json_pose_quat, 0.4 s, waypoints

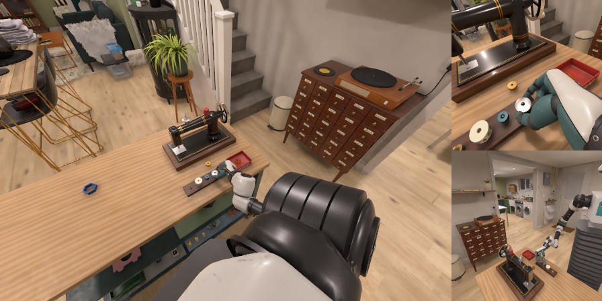R 383 -389 33, 64 31 -71, 43 -90 0, 18, tips 15 22 124, 15 66 126, 7 43 69, -10 41 61, -21 40 56. Base. Head -49 49. Camera 41 -64 732, 43 -50 -75, -76 -65 0
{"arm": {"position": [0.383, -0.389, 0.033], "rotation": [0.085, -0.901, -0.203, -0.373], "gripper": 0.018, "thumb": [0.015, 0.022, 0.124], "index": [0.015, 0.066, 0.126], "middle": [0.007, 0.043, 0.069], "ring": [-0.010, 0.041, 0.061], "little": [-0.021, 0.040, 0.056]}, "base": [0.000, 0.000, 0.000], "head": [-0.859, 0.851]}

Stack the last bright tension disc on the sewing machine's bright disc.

{"arm": {"position": [0.398, -0.392, 0.106], "rotation": [0.084, -0.902, -0.200, -0.374], "gripper": 0.003, "thumb": [0.015, 0.027, 0.124], "index": [0.016, 0.062, 0.124], "little": [-0.021, 0.040, 0.055]}}
